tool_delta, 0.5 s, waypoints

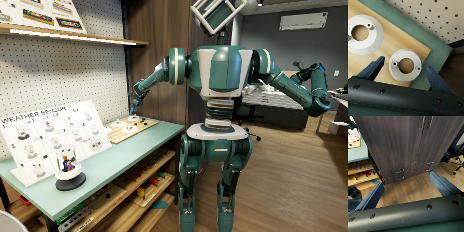R 700 162 1170, -52 53 67, 68 -22 70, 110. L -336 427 1418, -42 91 6, 17 1 99, 98. Base. Camera 504, 0 31 95, 100 -1 0

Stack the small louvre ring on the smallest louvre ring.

R500500500 L486507531499501500500
